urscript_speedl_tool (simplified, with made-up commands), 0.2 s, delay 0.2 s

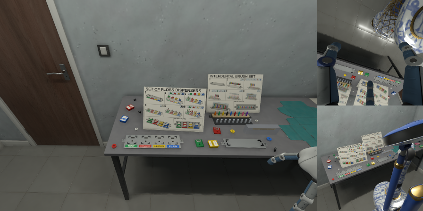R 391 451 205, 0 100 0, -99 0 15, 142, tips 0 -82 147, 71 41 147, -71 41 147. Base. Head 9 38. Camera 825, 0 62 78, 100 0 0

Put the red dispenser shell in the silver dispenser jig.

speedl(in_tool([-0.070, -0.028, -0.015, -0.01, -0.04, 0.22]), a=5)
rq_move(25)
set_thumb([0.000, 0.045, 0.000])
set_index([-0.039, -0.024, 0.000])
set_middle([0.039, -0.024, 0.000])
set_base([0.000, 0.000, 0.00])
set_head([0.00, 0.00])
